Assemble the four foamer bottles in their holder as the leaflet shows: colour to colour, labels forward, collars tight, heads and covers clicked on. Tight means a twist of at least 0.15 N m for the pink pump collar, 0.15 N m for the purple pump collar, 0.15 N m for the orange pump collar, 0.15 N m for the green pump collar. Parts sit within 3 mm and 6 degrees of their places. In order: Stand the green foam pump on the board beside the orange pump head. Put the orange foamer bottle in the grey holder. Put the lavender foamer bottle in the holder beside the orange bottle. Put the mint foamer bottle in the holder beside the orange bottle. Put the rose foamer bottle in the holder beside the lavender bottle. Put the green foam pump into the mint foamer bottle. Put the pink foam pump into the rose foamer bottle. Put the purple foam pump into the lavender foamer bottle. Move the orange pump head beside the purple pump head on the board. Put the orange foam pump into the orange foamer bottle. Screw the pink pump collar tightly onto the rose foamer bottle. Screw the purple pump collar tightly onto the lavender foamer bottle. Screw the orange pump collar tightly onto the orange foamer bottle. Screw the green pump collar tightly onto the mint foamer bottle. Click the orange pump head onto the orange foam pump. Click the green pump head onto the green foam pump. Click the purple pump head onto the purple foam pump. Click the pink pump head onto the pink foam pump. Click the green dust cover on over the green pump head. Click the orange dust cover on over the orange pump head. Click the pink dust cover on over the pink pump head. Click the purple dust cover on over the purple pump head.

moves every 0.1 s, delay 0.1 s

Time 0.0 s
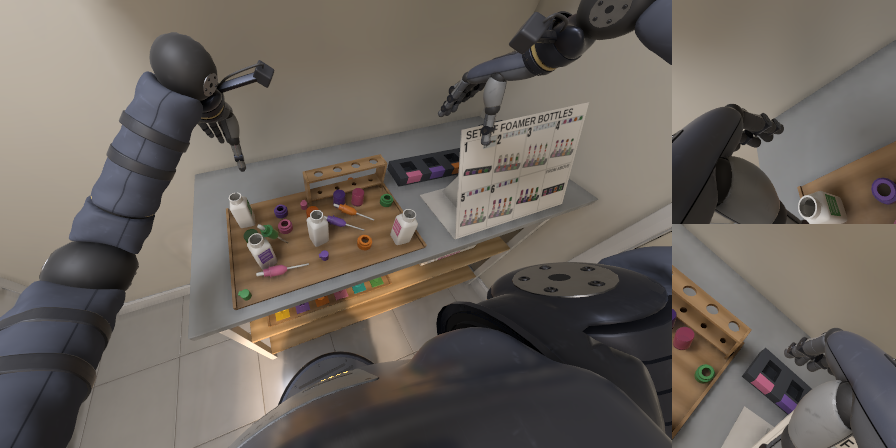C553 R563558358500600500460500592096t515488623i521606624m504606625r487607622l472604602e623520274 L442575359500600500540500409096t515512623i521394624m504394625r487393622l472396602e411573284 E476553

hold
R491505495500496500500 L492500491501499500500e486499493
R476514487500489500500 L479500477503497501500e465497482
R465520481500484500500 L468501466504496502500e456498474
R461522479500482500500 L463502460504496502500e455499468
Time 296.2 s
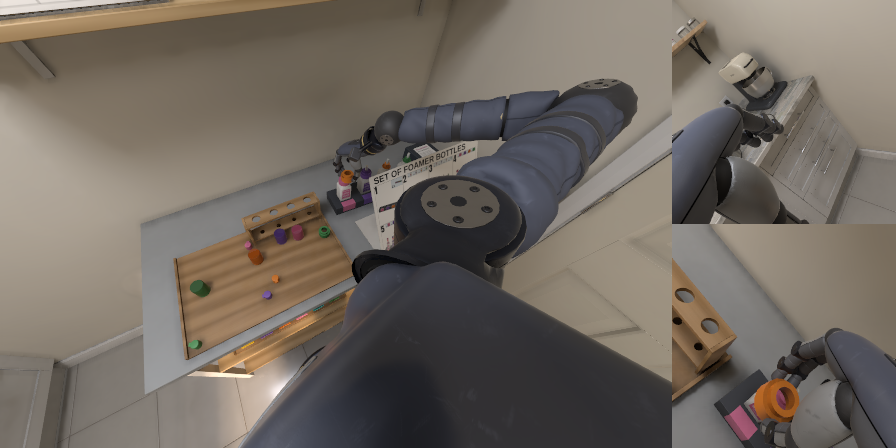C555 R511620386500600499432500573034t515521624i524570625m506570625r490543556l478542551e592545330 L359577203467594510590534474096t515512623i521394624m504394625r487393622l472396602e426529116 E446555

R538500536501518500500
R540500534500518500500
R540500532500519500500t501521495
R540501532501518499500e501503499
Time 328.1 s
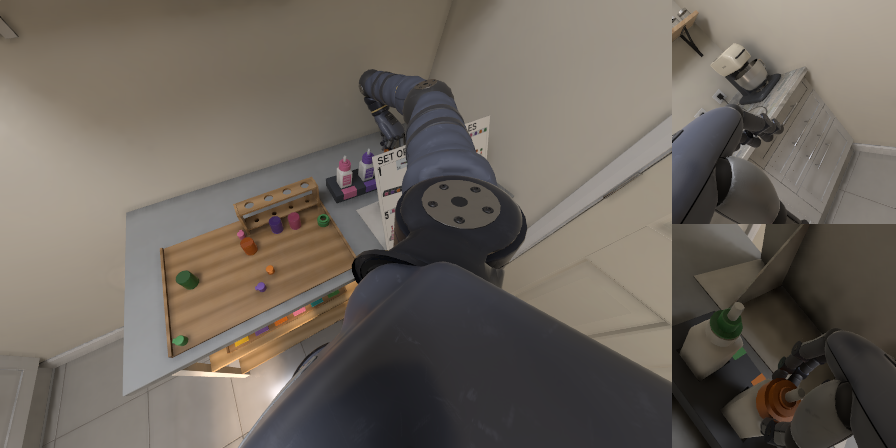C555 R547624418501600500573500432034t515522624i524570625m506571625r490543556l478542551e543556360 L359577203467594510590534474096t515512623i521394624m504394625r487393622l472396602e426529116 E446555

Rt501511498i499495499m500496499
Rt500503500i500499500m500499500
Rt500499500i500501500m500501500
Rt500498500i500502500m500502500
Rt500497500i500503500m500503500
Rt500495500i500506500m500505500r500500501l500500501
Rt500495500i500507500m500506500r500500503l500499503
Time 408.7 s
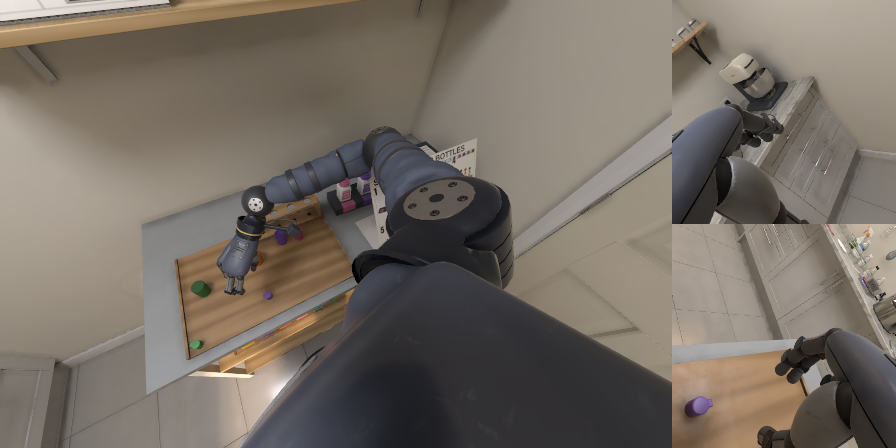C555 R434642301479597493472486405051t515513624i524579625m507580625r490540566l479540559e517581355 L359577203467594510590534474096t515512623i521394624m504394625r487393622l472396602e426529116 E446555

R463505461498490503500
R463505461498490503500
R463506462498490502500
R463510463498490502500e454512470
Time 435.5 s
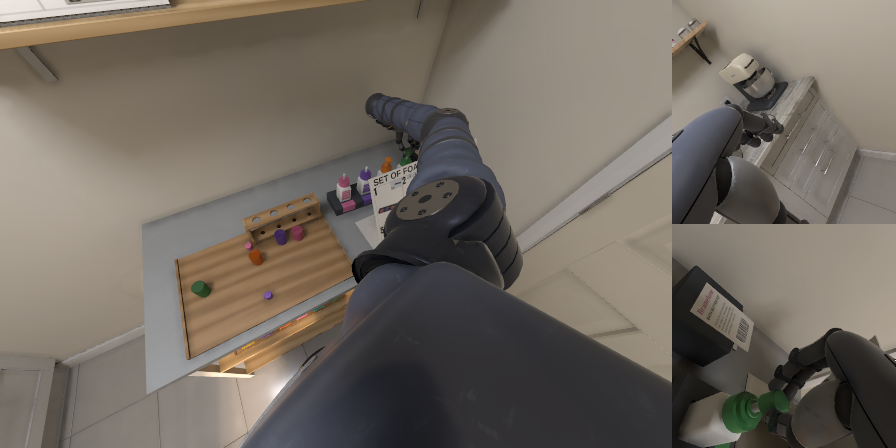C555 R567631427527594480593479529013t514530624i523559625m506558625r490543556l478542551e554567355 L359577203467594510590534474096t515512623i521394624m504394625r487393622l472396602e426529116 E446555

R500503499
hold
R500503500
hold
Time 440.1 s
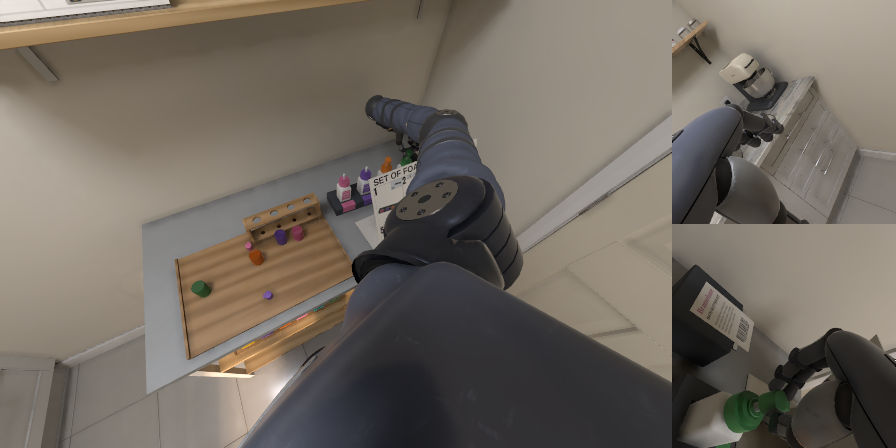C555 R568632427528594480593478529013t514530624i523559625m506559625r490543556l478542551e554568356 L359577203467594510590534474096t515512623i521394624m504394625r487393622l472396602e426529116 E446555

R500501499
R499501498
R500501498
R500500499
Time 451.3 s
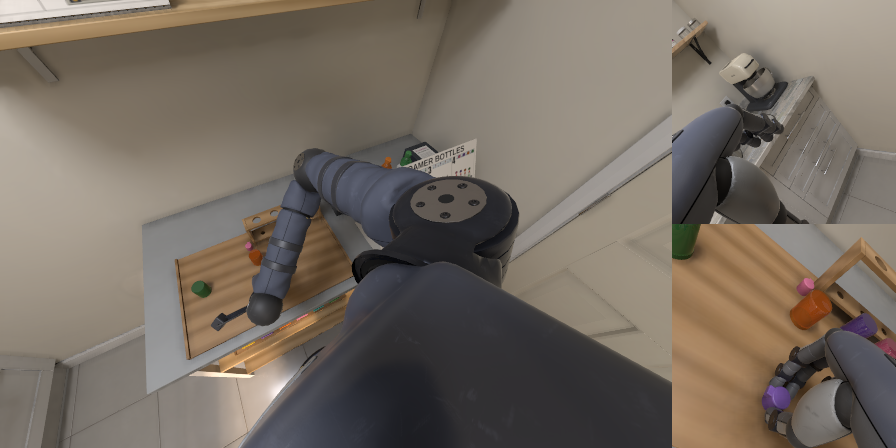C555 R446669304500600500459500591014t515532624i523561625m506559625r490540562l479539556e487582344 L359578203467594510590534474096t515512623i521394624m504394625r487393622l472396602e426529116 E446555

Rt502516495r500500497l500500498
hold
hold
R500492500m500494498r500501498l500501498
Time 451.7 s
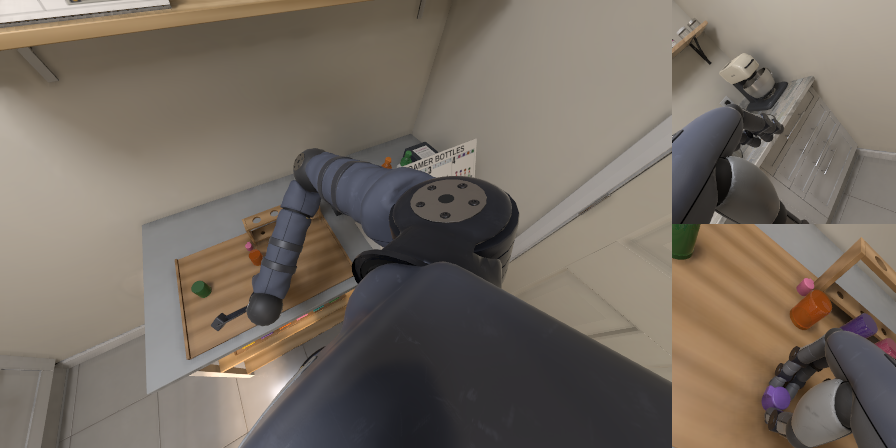C555 R446669304500600500459500591014t515532624i523561625m506559625r491540559l479540553e487582344 L359578203467594510590534474096t515512623i521394624m504394625r487393622l472396602e426529116 E446555

R500478500
R500464500e499480509
R500455500r499501499l500501499e498474510
R502451503500497500500e504471513
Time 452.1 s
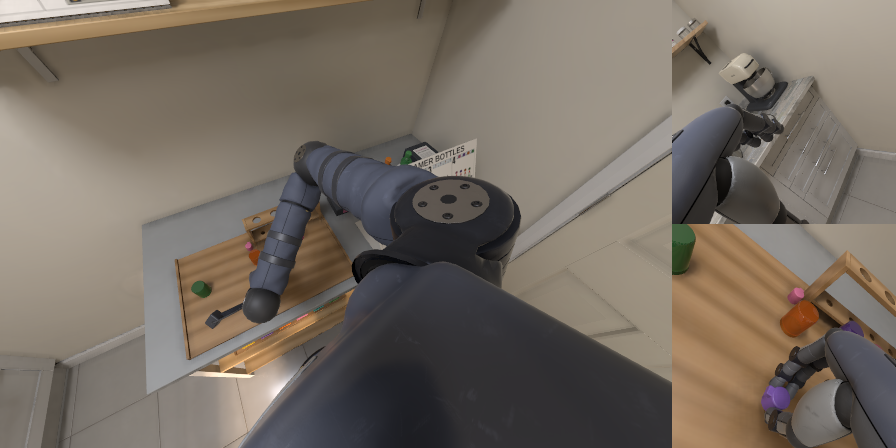C555 R446657303499600500459500591014t515532624i523561625m506559625r491541557l479541551e487574347 L359577203467594510590534474096t515512623i521394624m504394625r487393622l472396602e426529116 E446555

R505450507500492499500e511465517
R512456515500488499500t501516495r500502499e524461522
R520465526500485500500e544461526
R526476534500484500500e563465527
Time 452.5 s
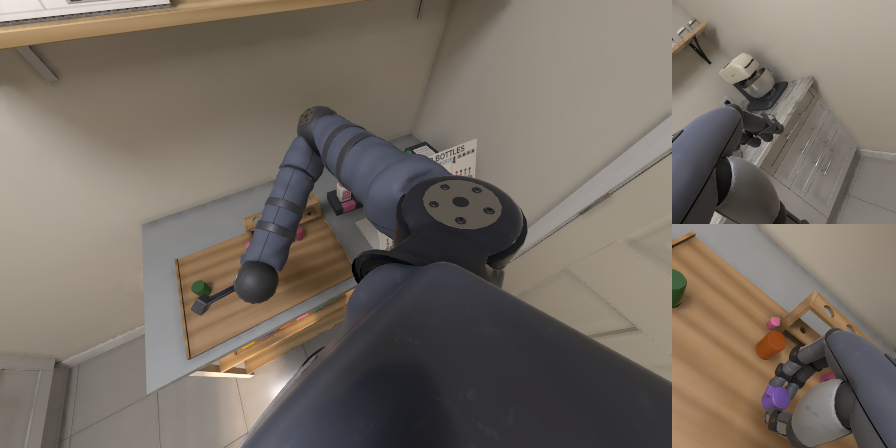C555 R450637309500600500447500585014t515532624i523561625m506559625r490542556l478541551e498558357 L359577203467594510590534474096t515512623i521394624m504394625r487393622l472396602e427529116 E446555

R530487539500484500500e583480521
R531494540499484500500e599493511
R532497541500484500500e606499498
R533498541500483501500e604498483
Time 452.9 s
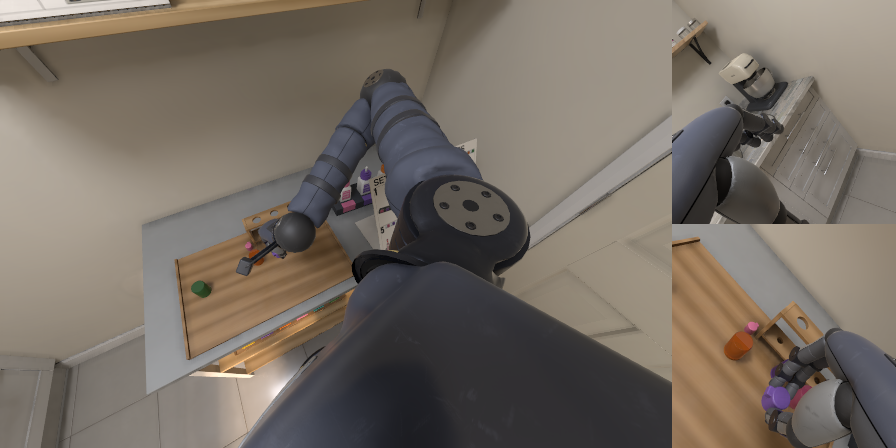C555 R462631325500600499428501569014t514532624i523561625m506559625r490543556l478541551e539552361 L359577203467594510590534474096t515512623i521394624m504394625r487393622l472396602e426529116 E446555

R533498541500483500500
R532497542500484500500
R531498542500484500500
R530498540500484501500
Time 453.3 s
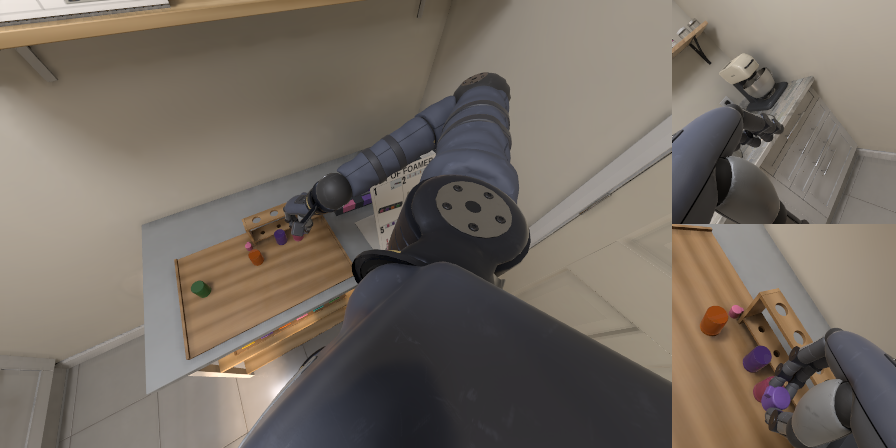C555 R477630344500600499413501549014t514532624i523561625m506559625r490543556l478541551e574551348 L359577203467594510590534474096t515512623i521394624m504394625r487393622l472396602e426529116 E446555

R529498539500484501500e534494475
R528498537500485500500e520488483 Le500497500
R526498535501486500500e512488489 Le500499501
R524498533501487500500
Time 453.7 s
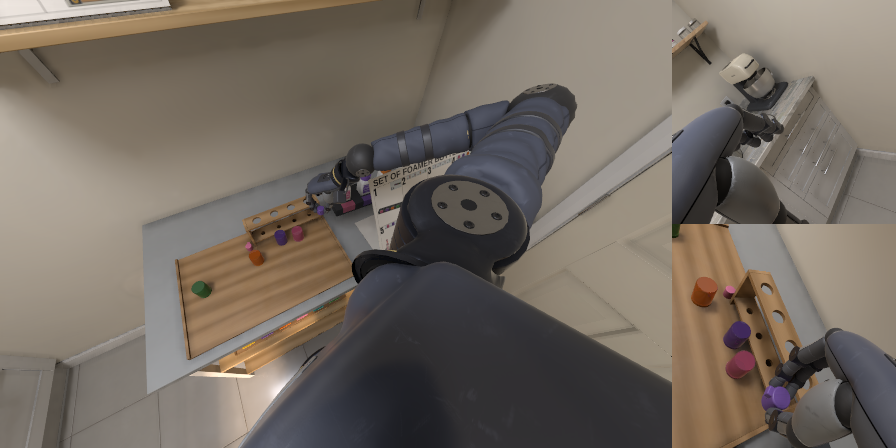C555 R490630360500600499404500528014t514532624i523561625m506559625r490543556l478541551e584548339 L359578203467594510590534474096t515512623i521394624m504394625r487393622l472396602e426529116 E446555

R525498534500487500500
R527498535500486500500
R528498536500485500500
R529498538500484500500
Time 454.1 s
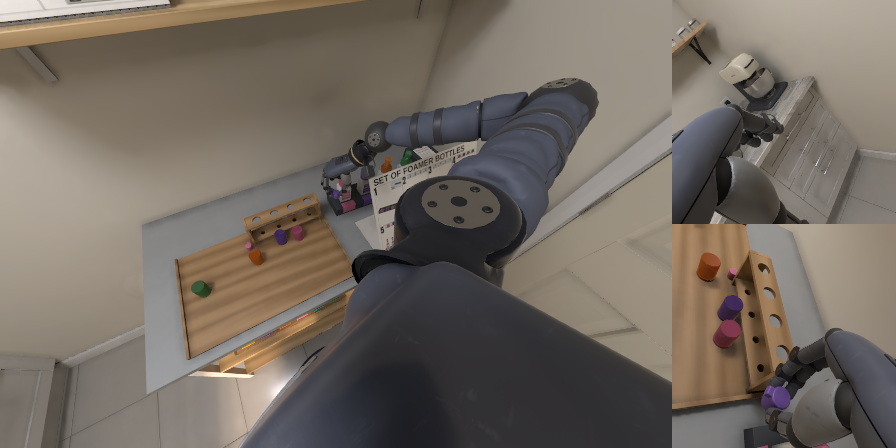C555 R501628376500600500400500509014t514532624i523561625m506559625r490543556l478541551e586547338 L359577203467594510590534474096t515512623i521394624m504394625r487393622l472396602e426529116 E446555

R530498540500483500500
R530498541500483500500
R531499541500483500500
R531499541500483500500
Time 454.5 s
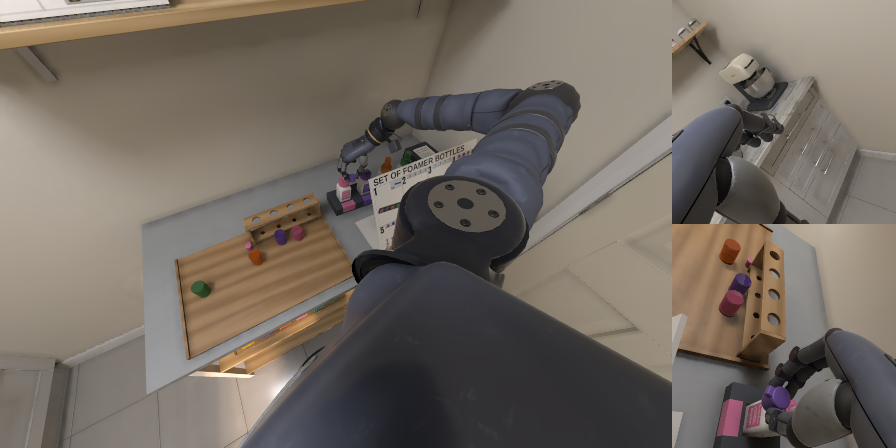C555 R515628393500600499401500484014t514532624i523561625m506559625r490543556l478541551e579549344 L359577203467594510590534474096t515512623i521394624m504394625r487393622l472396602e426529116 E446555

R527502537501485500500
R522508529501489499500
R514509518500493499500
R506505508
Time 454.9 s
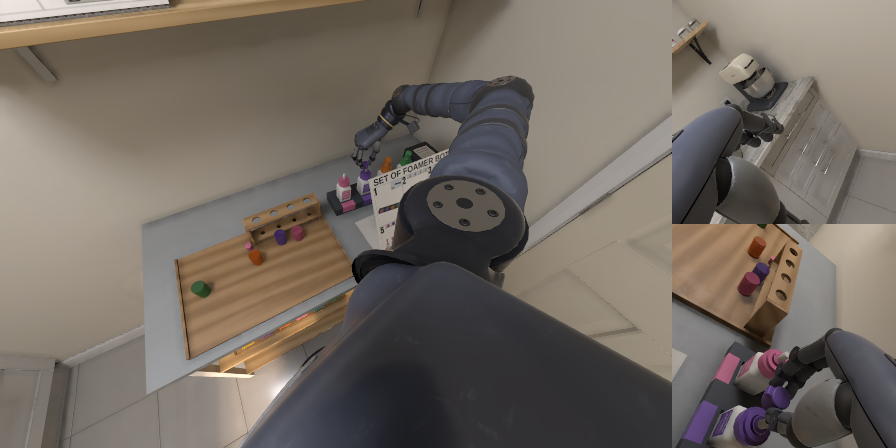C555 R526629407499600499406499465014t514532624i523561625m506559625r490543556l478541551e567551352 L359577203467594510590534474096t515512623i521394624m504394625r487393622l472396602e426529116 E446555

hold
R501500499501500499500
hold
Rt503515495
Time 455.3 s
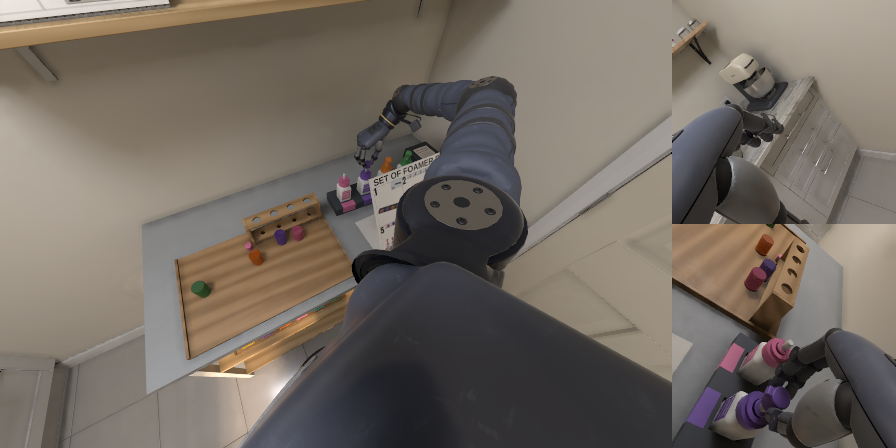C555 R526630409500600500407500463014t514532624i523561625m506559625r490543556l478541551e566552352 L359577203467594510590534474096t515512623i521394624m504394625r487393622l472396602e426529116 E446555

R500500501501499501500
R500501503502496503500
R500502503501496503500
R500502501500497502500
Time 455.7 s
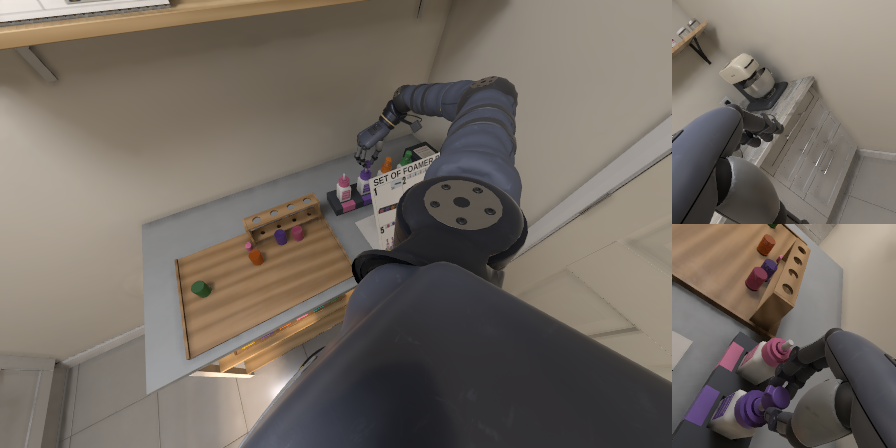C555 R526630409497600501408498460014t515532624i524561625m506559625r490543556l478541551e565552353 L359577203467594510590534474096t515512623i521394624m504394625r487393622l472396602e426529116 E446555

R500503499
R500504500
R500504500
R500504500
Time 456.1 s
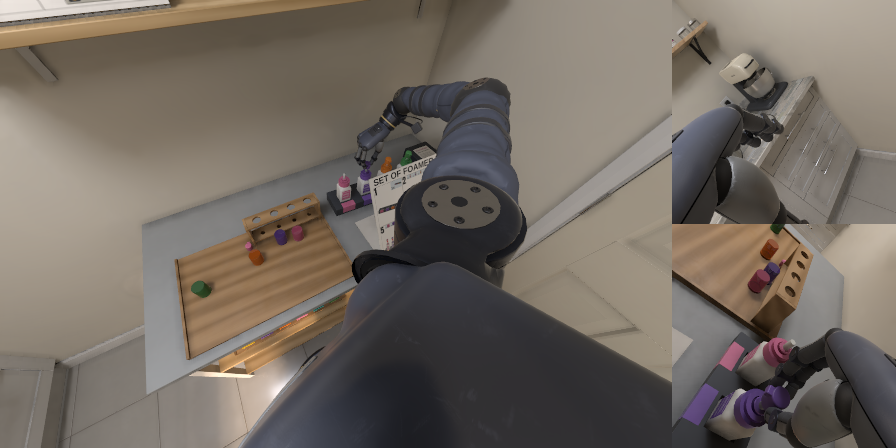C555 R526632409496600501409497458014t515532624i524561625m506559625r490543556l478541551e564553353 L359577203467594510590534474096t515512623i521394624m504394625r487393622l472396602e426529116 E446555

hold
hold
R500502500
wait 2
R500503500
R500505500
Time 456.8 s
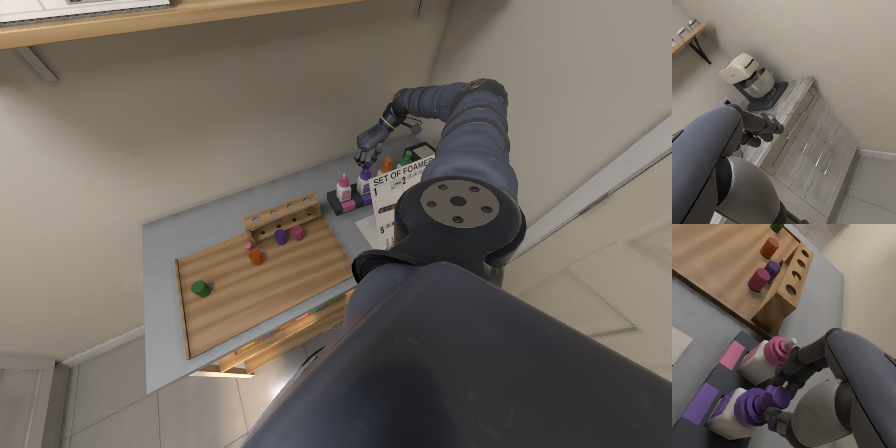C555 R526632410496600501409497458014t515532624i524561625m506559625r490543556l478541551e564553354 L359577203467594510590534474096t515512623i521394624m504394625r487393622l472396602e426529116 E446555

R500507500
R500507500
R500508500t501515496i499490497
R501509500500500499500
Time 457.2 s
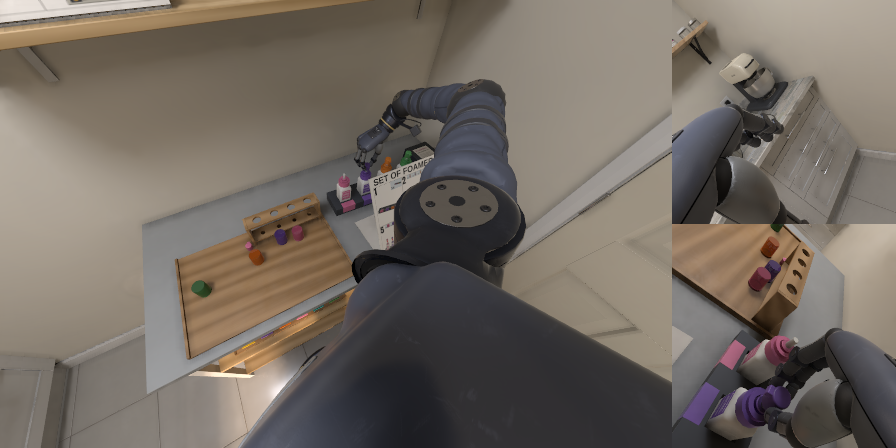C555 R526633410495600502409496458014t515531624i523561625m506559625r490543556l478541551e563554354 L359577203467594510590534474096t515512623i521394624m504394625r487393622l472396602e426529117 E446555

hold
hold
hold
R500501501500500500500
hold
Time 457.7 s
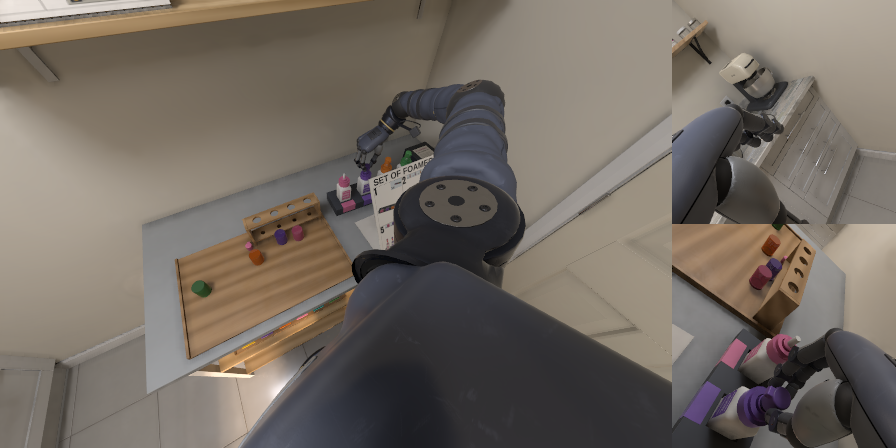C555 R526634410496600502409497459013t514531624i524560625m506559625r490543556l478541551e563554354 L359577203467594510590534474096t515512623i521394624m504394625r487393622l472396602e426529117 E446555

hold
hold
hold
R500500500
hold
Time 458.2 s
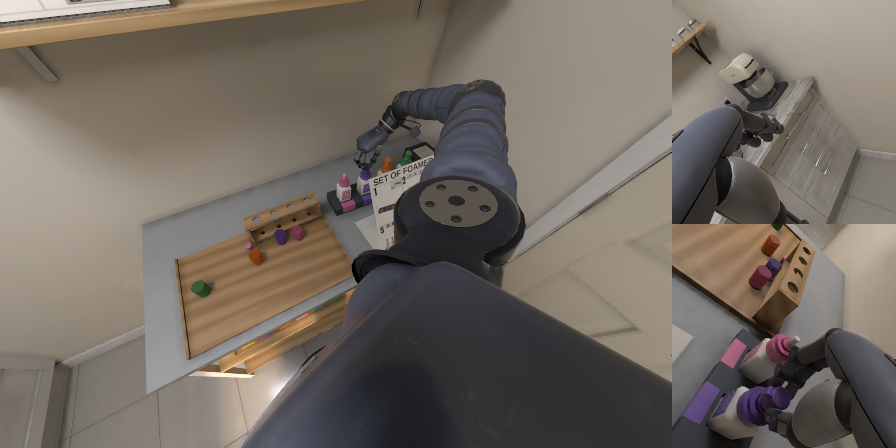C555 R526634410496600502409497458013t514531624i524560625m506559625r490543556l478541551e563553354 L359577203467594510590534474096t515512623i521394624m504394625r487393622l472396602e426529116 E446555

hold
Rt503516495
hold
R500502500t502510497i498494498m500496498
R500504500t500502500i500499500m500499500
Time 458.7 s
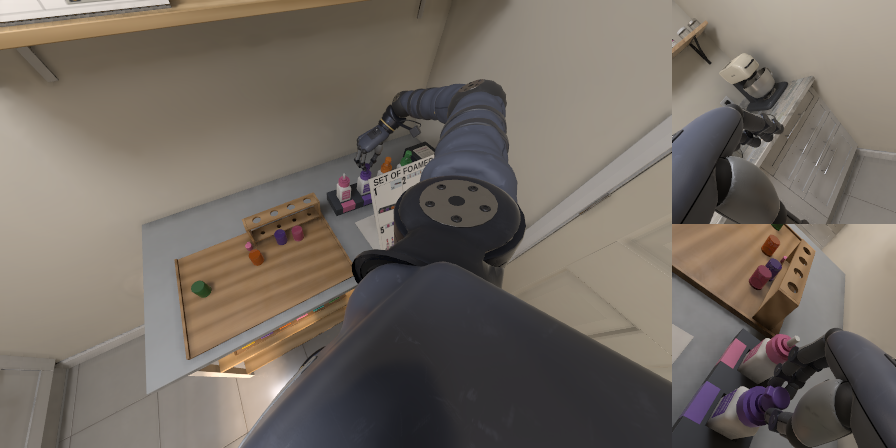C555 R526634410496600502409497459014t515531624i524561625m506559625r490543556l478541551e563554354 L359577203467594510590534474096t515512623i521394624m504394625r487393622l472396602e426529116 E446555

R501506500t500499500i500501500m500501500
Rt500498500i500503500m500503500
Rt500497500i500504500m500504500
Rt500494500i500507500m500508500r500499501l500499501
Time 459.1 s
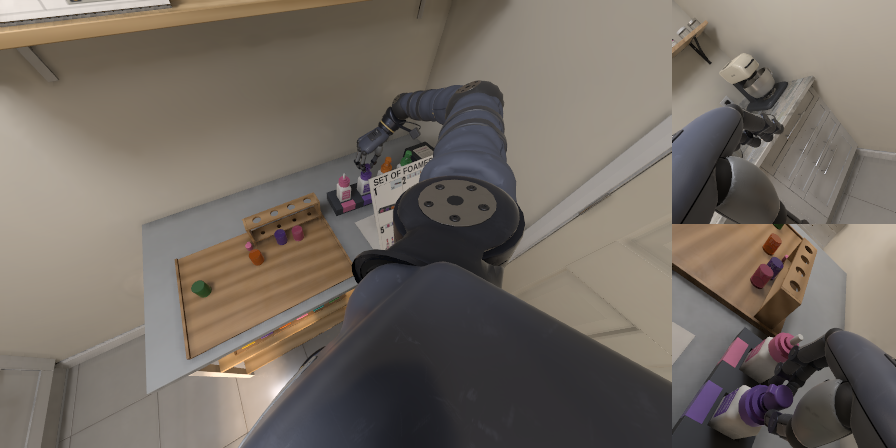C555 R526636409496600502409497458019t514529624i524563625m506562625r490543556l478541551e563554354 L359577203467594510590534474096t515512623i521394624m504394625r487393622l472396602e426529116 E446555

Rt501492500i500510500m500511500r500499502l501497503
Rr500498506l500498505
Ri499504500r500499504
Rl500500502
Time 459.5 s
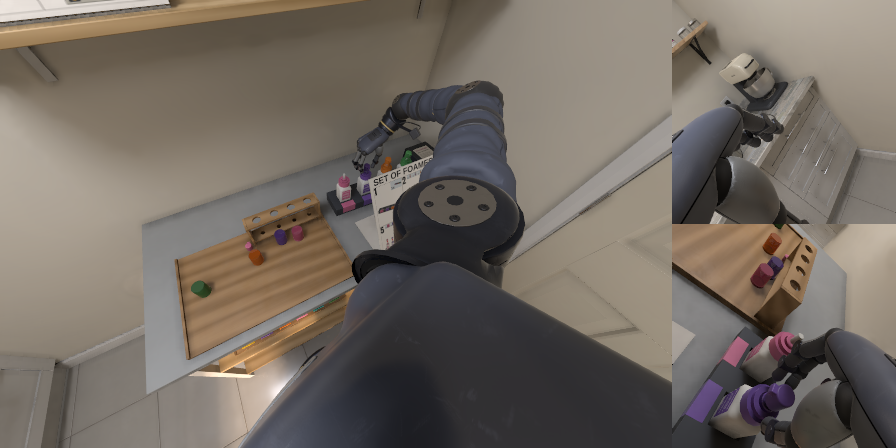C555 R526636409496600502409497458036t515521624i524573625m506573625r490541561l478539555e563554354 L359577203467594510590534474096t515512623i521394624m504394625r487393622l472396602e426529116 E446555

Rr500498503l500501503
R500500500r500498504
hold
Rr500500502l501500501
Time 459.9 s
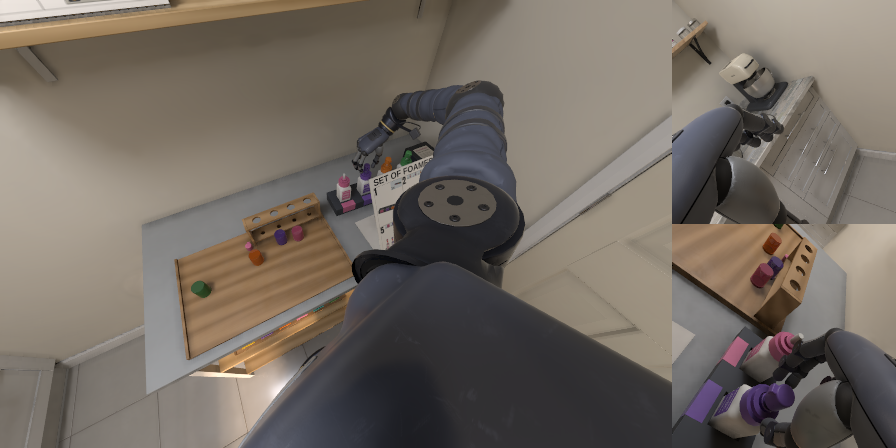C555 R526636409496600502409497458037t515521624i523573626m506573625r490539564l478540558e563554354 L359577203467594510590534474096t515512623i521394624m504394625r487393622l472396602e426529116 E446555

Rr500501502l501499502
Rr500501501l501500501
R500498500r500501501l500499501
R500491500
R500485500
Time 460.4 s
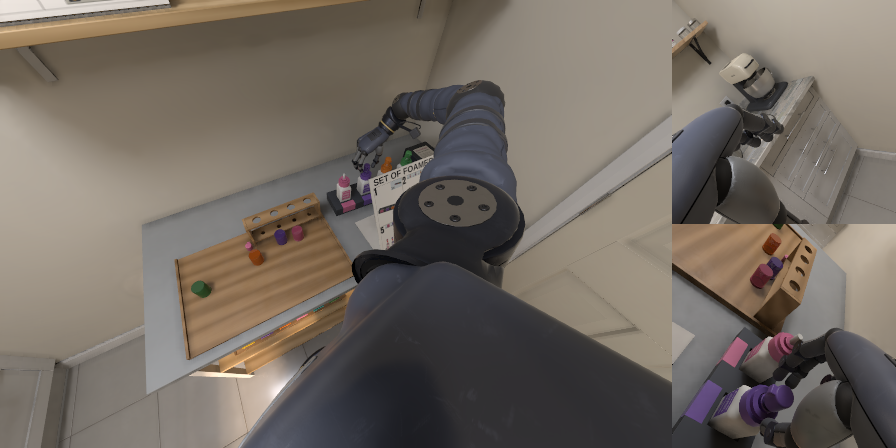C555 R526634409496600502409497459037t515521624i523573626m506573625r490540566l479539560e564553353 L359577203467594510590534474096t515512623i521394624m504394625r487393622l472396602e426529116 E446555

R500482499
R500483499
R500491500
hold
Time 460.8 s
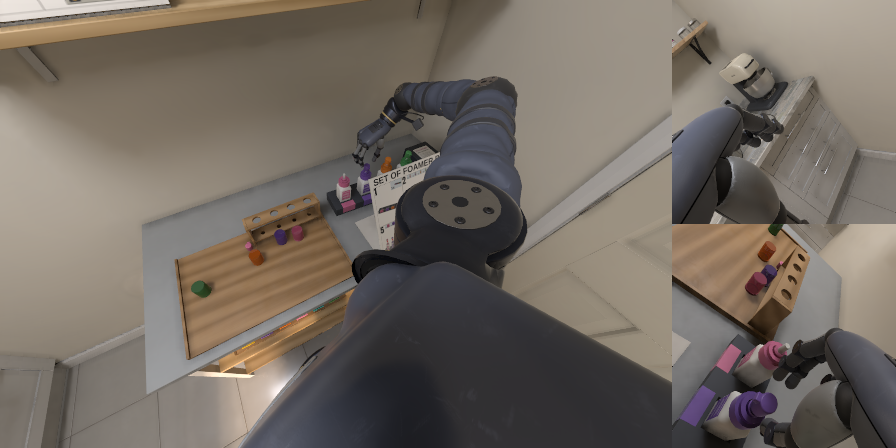C555 R526628409496600502409497458037t515521624i523573626m506573625r490540566l478539560e566552352 L359577203467594510590534474096t515512623i521394624m504394625r487393622l472396602e426529116 E446555

hold
hold
R493484496501502500500t500502500i500499500m500499500
R484471490502504500500t500508499i500496499m500497499r500500499l500501499
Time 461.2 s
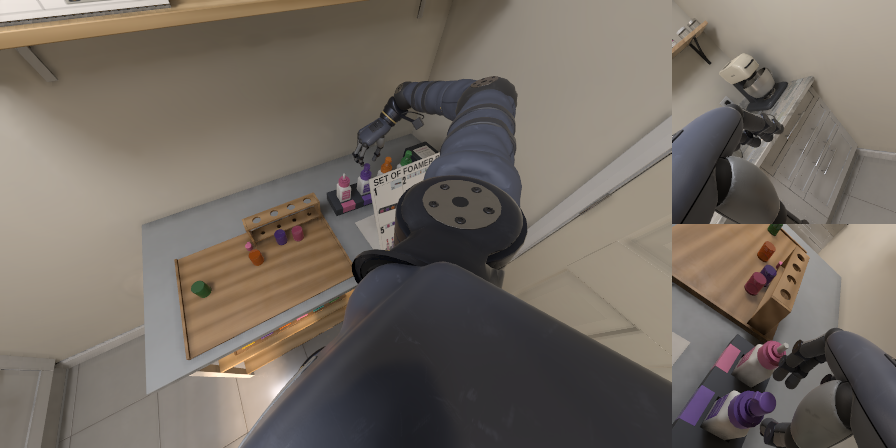C555 R525625409496600502409497460037t515521624i523573626m506573625r490540566l478539560e568551351 L359577203467594510590534474096t515512623i521394624m504394625r487393622l472396602e426529116 E446555

R472475482503508500500t500503500i500497500m500497500r499500500l501500500
R461487476505512499500t500507499i500496500m500497500r500500499l501500499
R455495474506513499500t500498500i500500501m500499500r500500501l501500500
R453498474505513500500
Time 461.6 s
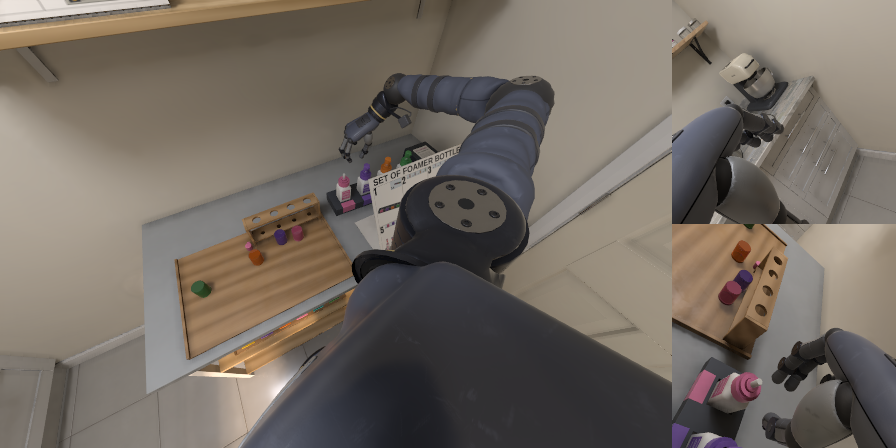C555 R510618400499600510403501474027t515527624i523569625m506569625r490540566l479539559e578549345 L359577203467594510590534474096t515512623i521394624m504394625r487393622l472396602e426529116 E446555

R454500474505514500500i500501500l500500501
R454500473505514499500
R454500473505513499500
R454500473506513499500
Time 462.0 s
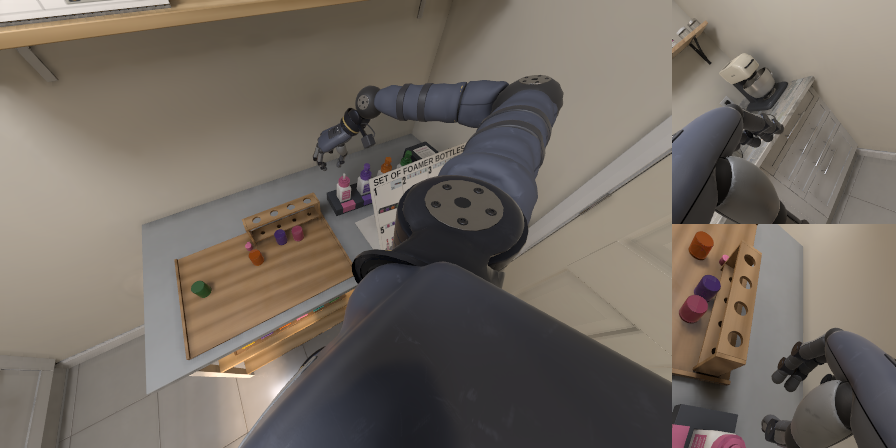C555 R489618389503598518400504495031t515524624i523570626m506569625r490540567l479539560e577548345 L359577203467594510590534474096t515512623i521394624m504394625r487393622l472396602e426529116 E446555

R454500473506514499500
R453500473505514498500
R453500474505514498500
R453500475505514498500e455505523
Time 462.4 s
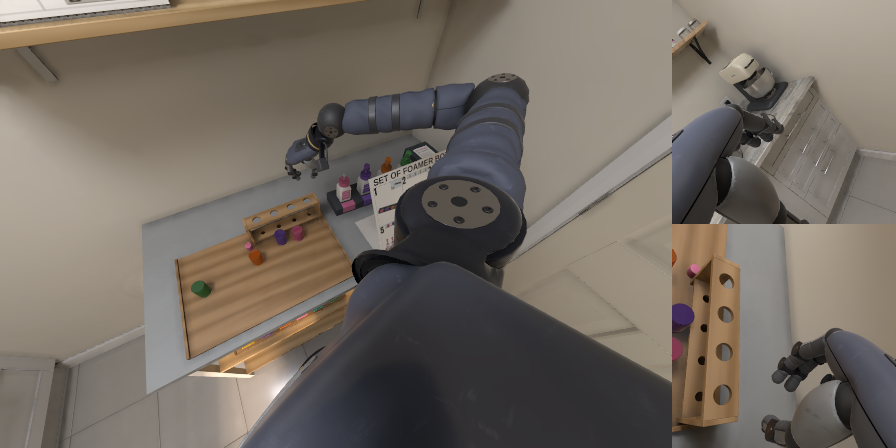C555 R472618379509597524401507513031t515524624i523570626m506570625r490540567l479539560e569550351 L359577203467594510590534474096t515512623i521394624m504394625r487393622l472396602e426529116 E446555

R454500475505514497500e448502522
R453499476505514497500
R453500475505514496500
R454500474505513496500
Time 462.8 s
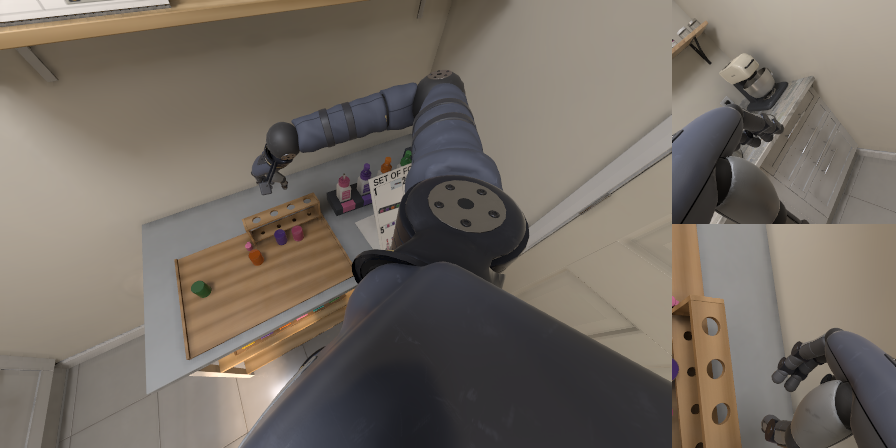C555 R449618367521594528407510536031t515524624i523570626m506570625r490540567l479539560e539553361 L359577203467594510590534474096t515512623i521394624m504394625r487393622l472396602e426529116 E446555

R454500474504513496500
R454501475504513496500
R453502474504513495500e426503488
R454506475504513495500
